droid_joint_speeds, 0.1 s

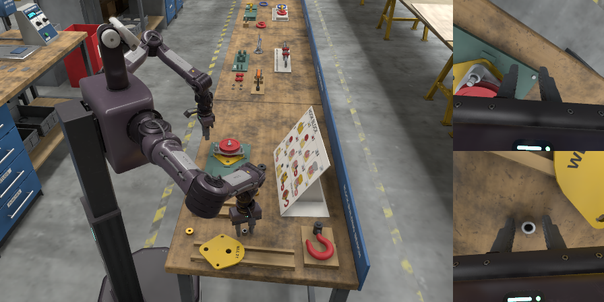R joints 87 93 -116 120 -65 -14 41, 301 -398 875, 0 0 -100, -96 29 0, 40. L joints 108 31 -126 104 -60 8 -33, 461 149 940, 0 0 -100, 23 97 0, 30. Torso joints 790. Base. Camera -241 -1112 1920, 44 67 -60, 83 -55 -1

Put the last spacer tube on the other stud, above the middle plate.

[0.00, 0.00, 0.00, 0.00, 0.00, 0.00, 0.00, 0.93, 0.00, 0.00, 0.00, 0.00, 0.00, 0.00, 0.00, 0.73, 0.000, 0.000, 0.000, 0.00]
